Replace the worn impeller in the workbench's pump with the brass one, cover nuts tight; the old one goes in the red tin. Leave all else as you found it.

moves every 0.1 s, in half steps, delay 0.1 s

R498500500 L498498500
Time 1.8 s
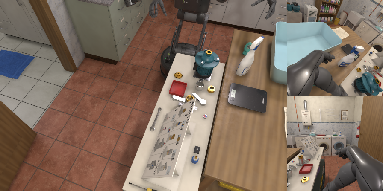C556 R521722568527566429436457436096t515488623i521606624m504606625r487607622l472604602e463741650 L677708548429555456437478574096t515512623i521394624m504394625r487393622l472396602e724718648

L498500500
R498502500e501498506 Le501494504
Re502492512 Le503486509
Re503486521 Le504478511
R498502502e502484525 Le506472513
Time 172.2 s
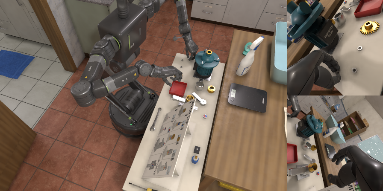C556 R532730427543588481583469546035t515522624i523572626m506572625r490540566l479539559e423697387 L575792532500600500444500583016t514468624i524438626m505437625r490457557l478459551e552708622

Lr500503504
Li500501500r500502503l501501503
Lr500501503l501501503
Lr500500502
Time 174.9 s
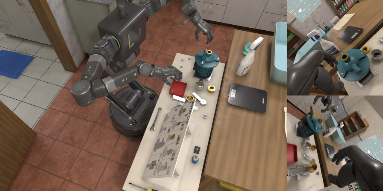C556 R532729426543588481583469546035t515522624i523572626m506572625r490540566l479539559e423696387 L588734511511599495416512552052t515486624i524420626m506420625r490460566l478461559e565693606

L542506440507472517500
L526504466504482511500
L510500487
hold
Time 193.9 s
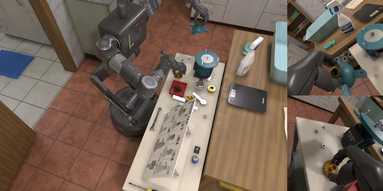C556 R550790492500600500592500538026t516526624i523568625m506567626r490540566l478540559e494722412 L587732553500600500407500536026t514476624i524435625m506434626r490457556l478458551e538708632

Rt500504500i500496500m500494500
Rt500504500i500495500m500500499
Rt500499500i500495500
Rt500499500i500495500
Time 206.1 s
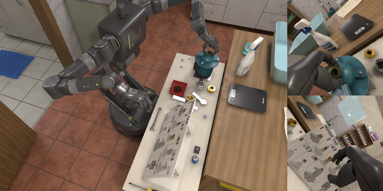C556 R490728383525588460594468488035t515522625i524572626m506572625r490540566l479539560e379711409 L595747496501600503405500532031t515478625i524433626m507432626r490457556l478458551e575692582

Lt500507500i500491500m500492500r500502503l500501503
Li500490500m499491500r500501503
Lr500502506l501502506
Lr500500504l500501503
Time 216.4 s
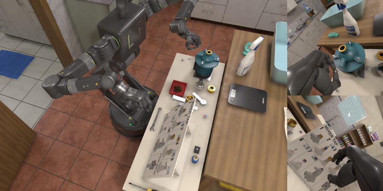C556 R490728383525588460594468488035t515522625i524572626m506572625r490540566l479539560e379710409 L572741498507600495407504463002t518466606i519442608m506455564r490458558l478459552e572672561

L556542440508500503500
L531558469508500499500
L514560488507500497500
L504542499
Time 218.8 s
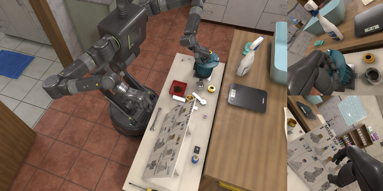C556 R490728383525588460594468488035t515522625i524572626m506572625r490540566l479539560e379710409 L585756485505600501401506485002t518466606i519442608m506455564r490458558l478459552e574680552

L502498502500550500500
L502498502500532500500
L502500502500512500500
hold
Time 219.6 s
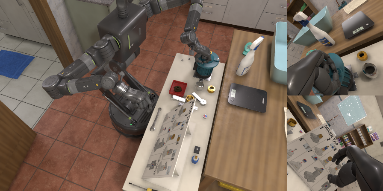C556 R490728383525588460594468488035t515522625i524572626m506572625r490540566l479539560e379710409 L585756485505600500401505510002t517466606i519442608m506455564r490458558l478459552e575681559

L502476502500502500500t501502500i500498500
L500460502498510502500t500504500i499495500m500500502r500501502l500501501e493478521
L498444510498522502500t500505501i499493500m500501505l500502503e491472547
L489434543496542497500m500500506r500502503l501502503e484476599
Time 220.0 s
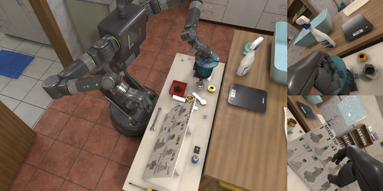C556 R490728383525588460594468488035t515522625i524572626m506572625r490540566l479539560e379710409 L585750484505600499401505514007t518469606i518439608m506456566r490459559l478459553e574679561

L475440581499560494500m500500506r500502503l501501505e478494654
L461462617500570490500m500500505r500502503e463526693
L452484634502570490500r500500502l500500503e443554708
L452500634505568497500r500500502
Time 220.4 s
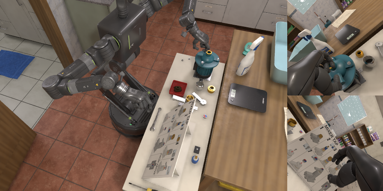C556 R490728383525588460594468488035t515522625i524572626m506572625r490540566l479539560e379710409 L580741500508600496414509549012t518472607i518434608m506456573r491461563l479461558e570677586

L458504625509568507500l500500501
L464510614508568511500r500499501
L467522606503570509500r500499501
L468540598495566503500
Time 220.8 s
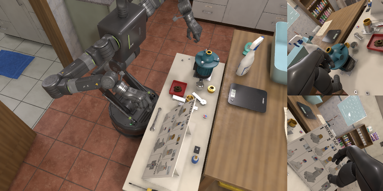C556 R490728383525588460594468488035t515522625i524572626m506572625r490540566l479539560e379710409 L571742523504600497443505582012t518472607i518434608m506456574r491461564l479461559e553695620

L476576577494556497500r499499501
L484614552497542491500e416556543
L492640525504528490500e462498522
L499646508505520493500e510460502
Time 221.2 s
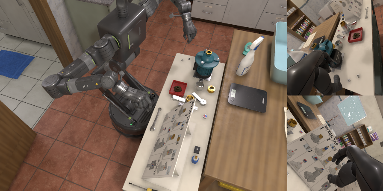C556 R490728384525588460594468488035t515522625i524572626m506572625r490540566l479539560e379710409 L566757536505600492473509596012t518472607i518434608m506456574r490460566l479461559e533715635

L502642500506522499500e550454480
L504632499505524507500e566468464
L504606499503522509500
L502580500501516508500
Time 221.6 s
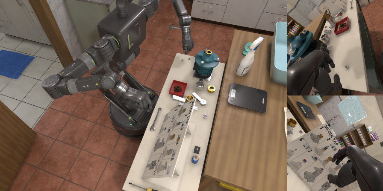C556 R490728383525588460594468488035t515522625i524572626m506572625r490540566l479539560e379710409 L566784536503600495487506599012t518472607i518434608m506456574r490460566l479461559e539708632

L500544500
hold
hold
hold
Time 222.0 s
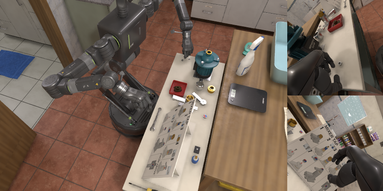C556 R490728383525588460594468488035t515522625i524572626m506572625r490540566l479539560e379710409 L566792536501600495493505600012t518472607i518434608m506456574r490460566l479461559e545708628

hold
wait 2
L503500496
hold
hold
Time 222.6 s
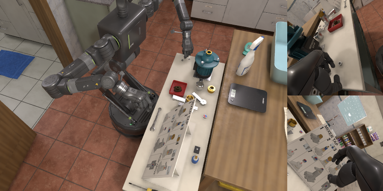C556 R490728383525588460594468488035t515522625i524572626m506572625r490540566l479539560e379710409 L566791536501600495492505600012t518472607i518434608m506456574r490460566l479461559e545708628

hold
L493506481500502500500
L486514463500504500500e531506472
L482520459500506500500
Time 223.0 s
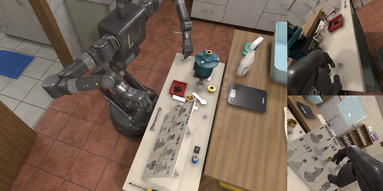C556 R490728384525588460594468488035t515522625i524572626m506572625r490540566l479539560e379710409 L565792534501600495493505600012t518472607i518434608m506456574r490460566l479461559e546708627

L487522470
L493520483500502500500
L497520493
hold
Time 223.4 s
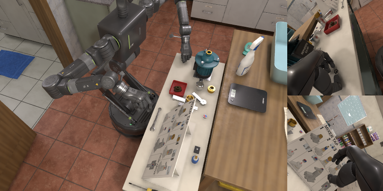C556 R490728383525588460594468488035t515522625i524572626m506572625r490540566l479539560e379710409 L563796529501600495495505600012t518472607i518434608m506456574r490460566l479461559e552709621

Lt500497500i500503500
Lt500495500i500505500
Li500505500
Li501505500
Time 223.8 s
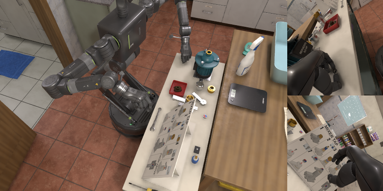C556 R490728383525588460594468488035t515522625i524572626m506572625r490540566l479539560e379710409 L562797529501600495495505600007t518468606i518437608m506456574r490460566l479461559e553710621

Li501505500
Lt500499501i501505500
Lt500502500i500501499
Lt500499499i500502498m500500499r500500499l500500499
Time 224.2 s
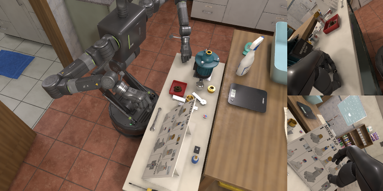C556 R490728383525588460594468488035t515522625i524572626m506572625r490540566l479539560e379710409 L562797529501600495495505600003t518467606i519442608m506456574r490460566l479461559e553710621

Lm500500497r500500497l501500497
L502498500t500497499i500503499
L502494498m500500497r500500497l501500497
L502488498i501504499m500500497r500500497
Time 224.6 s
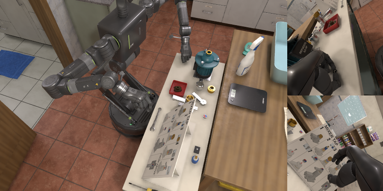C556 R490728383525588460594468488035t515522625i524572626m506572625r490540566l479539560e379710409 L562797529501600495495505600002t518466605i518442607m506456571r490460563l479461557e553710621

L500482498t501497499m500500497l500500498
L500478500i501505498m500500497r500499497l500499498
L500478500
L502484500t500497499m500500497l500499498
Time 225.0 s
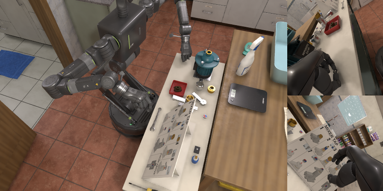C556 R490728383525588460594468488035t515522625i524572626m506572625r490540566l479539560e379710409 L562794529501600495495505600002t518466606i519442608m506456567r490460559l479460554e552709622

hold
Lr500499499l500499499
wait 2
L502466498500494498500
L500428498499488496500
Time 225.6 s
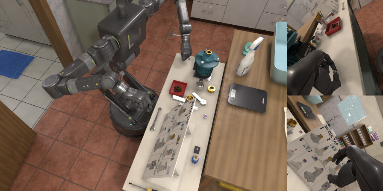C556 R490728383525588460594468488035t515522625i524572626m506572625r490540566l479539560e379710409 L562792529501600495495505600002t518466606i519442608m506456565r490458558l478459552e551709623

L500386498499482494500
L500368500499480494500
L502356500500482500500
L504356499499484508500
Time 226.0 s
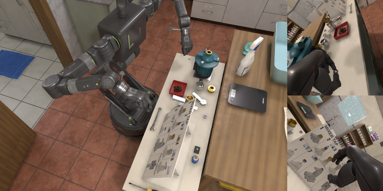C556 R490728383525588460594468488035t515522625i524572626m506572625r490540566l479539560e379710409 L563775529505600494486506599002t518466606i519443608m506456565r490458558l478459552e544707629

L514360488499484506500
L528370476500480498500
L558402451502480490500
L586442429500484488500e584468430
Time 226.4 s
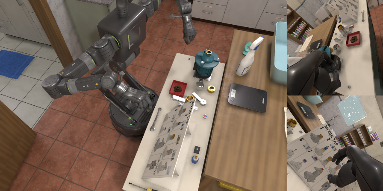C556 R490728383525588460594468488035t515522625i524572626m506572625r490540566l479539560e379710409 L564749527504600494475507596002t518466606i519443608m506456565r490458558l478459552e542706630

Re502504498 L607476410501490492500e591464413
L616490405500496498500e586464404
L618498407502500502500e577470399
L616498409501500504500
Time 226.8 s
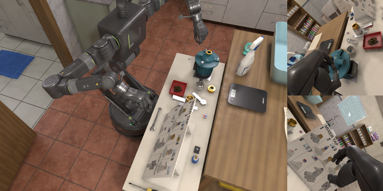C556 R490728383525588460594468488035t515522625i524572626m506572625r490540566l479539560e379710409 L583741513509600496467507594002t518466606i519443608m506456565r490458558l478459552e559699615

L614500409501500504500
L609504414501500504500
L590524431499500504500
L564544453499500504500e524514441
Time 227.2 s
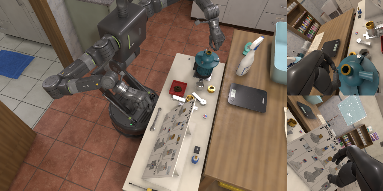C556 R490728383525588460594468488035t515522625i524572626m506572625r490540566l479539560e379711409 L603740496505600497467505594002t518466606i519443608m506456565r490458558l478459552e571696595

L534560477497500504500e513520468
L515560494495500503500e506522489
L504542503e502518500
L501518504e500504502
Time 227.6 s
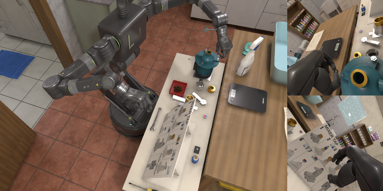C556 R490728383525588460594468488035t515522625i524572626m506572625r490540566l479539560e379711409 L612749490502600496467504594002t518466606i519443608m506456565r490458558l478459552e574699587

Le500500500
hold
hold
hold
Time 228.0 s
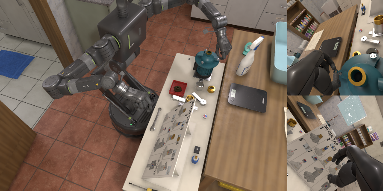C556 R490728383525588460594468488035t515522625i524572626m506572625r490540566l479539560e379711409 L612752490502600495467505594002t518466606i519443608m506456565r490458558l478459552e574700587

hold
hold
L500498502
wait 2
L500504502
L498508502
L498512502
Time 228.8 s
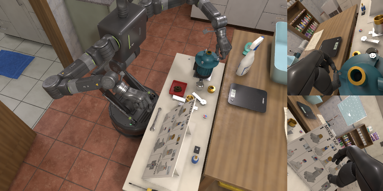C556 R490728383525588460594468488035t515522625i524572626m506572625r490540566l479539560e379711409 L612752490502600495467505594002t518466606i519443608m506456565r490458558l478459552e574700587

L500508502500502500500
L502506500500510500500
L502504500500518500500
L500504500500526500500
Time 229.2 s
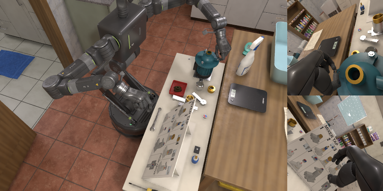C556 R490728383525588460594468488035t515522625i524572626m506572625r490540566l479539560e379711409 L612754490502600495469505595002t518466606i519443608m506456565r490458558l478459552e574701587

L498504500500528500500
L500504500500528500500
L500504500500526500500
L500504500500526500500
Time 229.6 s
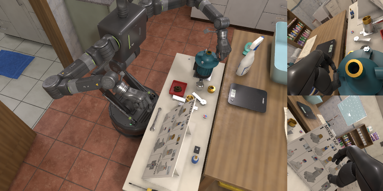C556 R490728383525588460594468488035t515522625i524572626m506572625r490540566l479539560e379711409 L611755490501600495486505599002t518466606i519442608m506456565r490458558l478459552e575704586

L500504500500526500500
L500504500500526500500
L500504500500532500500
L500502500500562500500
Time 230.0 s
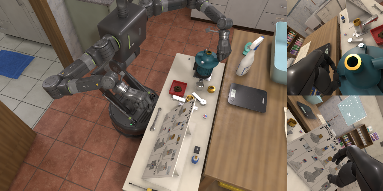C556 R490728383525588460594468488035t515522625i524572626m506572625r490540566l479539560e379711409 L611756490500600495502505600002t518466606i519442608m506456565r490458558l478459552e576706583

L498502500500592500500
L498502500500580502500
L498502500500544502500
L498500502500512500500
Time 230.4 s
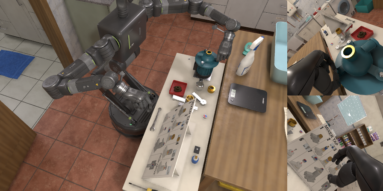C556 R490728383525588460594468488035t515522625i524572626m506572625r490540566l479539560e379711409 L611756489497600495547505588002t518466606i519443608m506456565r490458558l478459552e578710570

L500500502
hold
L500498502t500498499i500502499
L500492502t500499500i500501500
